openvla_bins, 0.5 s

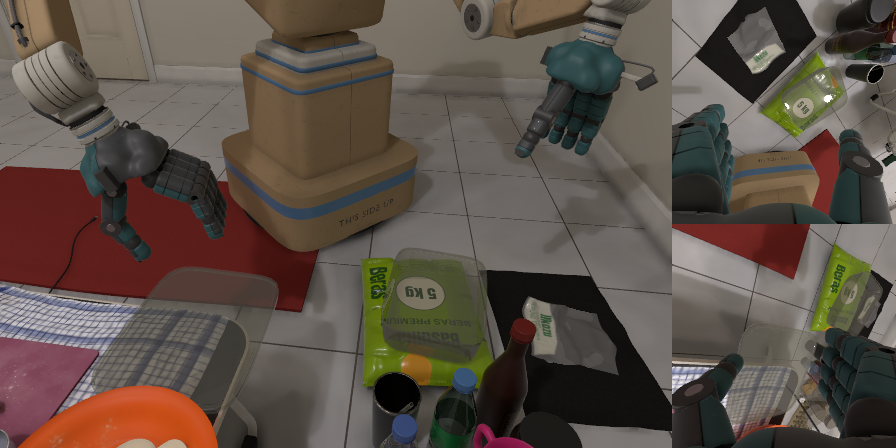R -260 8 710, 40 75 53, 91 -41 -10, 116, tips 0 -74 181, 43 68 183, 14 68 183, -14 68 183, -43 68 183. L 407 -162 836, -22 83 51, -71 23 -67, 156, tips 0 97 180, 43 -93 183, 14 -93 183, -14 -93 183, -43 -93 183. Camera 788, 0 -82 -57

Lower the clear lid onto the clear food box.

85 153 126 139 198 122 123 128 141 128 128 113 128 128 113 128 128 113 128 128 113 128 165 122 157 121 101 139 255 128 128 128 128 128 128 128 128 128 128 128 128 128 128 128
